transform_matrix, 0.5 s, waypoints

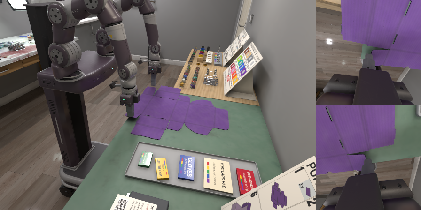R 353 -178 48, 1 6 -100, -2 -100 -6, 0. L 358 191 48, 0 -6 -100, -1 -100 6, 0. Base. Camera 662 -918 574, -20 84 -51, 96 26 5
right matrix: 1.000 -0.020 0.011 0.353 -0.021 -0.998 0.063 -0.178 0.010 -0.063 -0.998 0.048; gripper: 0.000
left matrix: 1.000 -0.012 -0.003 0.358 -0.012 -0.998 -0.057 0.191 -0.002 0.057 -0.998 0.048; gripper: 0.000
base: 0.000 0.000 0.000

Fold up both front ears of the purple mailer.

right matrix: 1.000 -0.013 0.014 0.353 -0.015 -0.985 0.173 -0.179 0.012 -0.173 -0.985 0.017
left matrix: 1.000 -0.011 -0.006 0.358 -0.012 -0.986 -0.166 0.193 -0.005 0.166 -0.986 0.017
